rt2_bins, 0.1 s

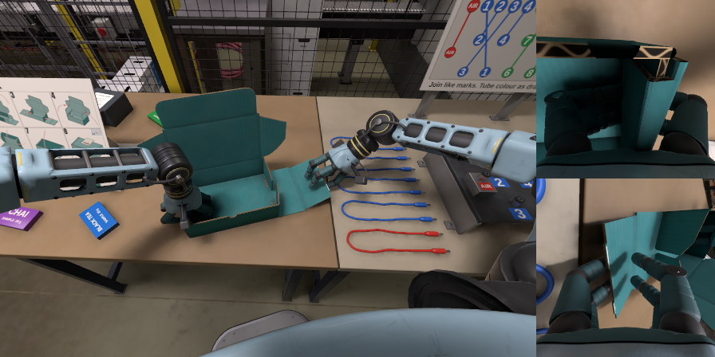R 446 -252 34, 3 67 -74, 3 74 67, 16, tips 19 -17 131, 19 15 131, -19 15 131, -19 -17 131. L 450 106 -3, 1 10 -99, -1 99 10, 3, tips 19 11 106, 19 -8 103, -19 -9 103, -19 10 104. Base. Camera 119 -21 568, 56 -16 -81, -28 -96 0

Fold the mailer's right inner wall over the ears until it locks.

0 128 128 128 128 128 128 241 128 130 128 128 127 128 128 127 128 128 129 128 128 128 128 128 128 128 255 128 128 128 128 128 128 128 128 128 128 128 128 128 128 128
